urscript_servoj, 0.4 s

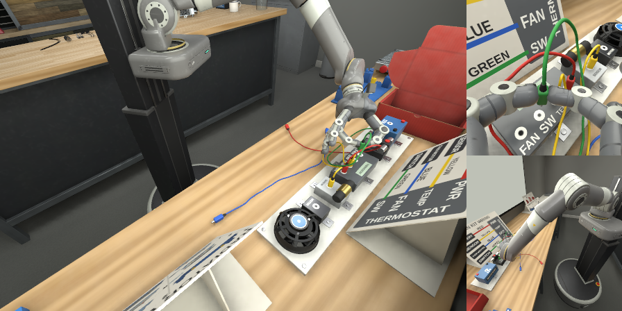R joints -23 72 -23 75 143 -64 60, 739 -154 931, 17 -88 -44, -98 -20 2, 7, tips 0 -18 157, 30 95 176, 0 13 159, -30 95 176. Torso joints 859. Base. Camera 544 -732 1356, -25 70 -67, 95 29 -5
servoj([-0.3981, 1.2495, -0.4041, 1.3170, 2.4895, -1.1210, 1.0523])
rq_move(243)
set_thumb([0.000, -0.018, 0.157])
set_index([0.030, 0.095, 0.176])
set_middle([0.000, 0.013, 0.159])
set_ring([-0.030, 0.095, 0.176])
set_torso([0.859])
set_base([0.000, 0.000, 0.0000])

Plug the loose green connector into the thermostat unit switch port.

servoj([-0.3980, 1.2538, -0.4050, 1.3202, 2.4772, -1.1063, 1.0566])
rq_move(255)
set_thumb([0.000, -0.010, 0.153])
set_middle([0.000, 0.000, 0.153])
set_base([0.000, 0.000, -0.0001])
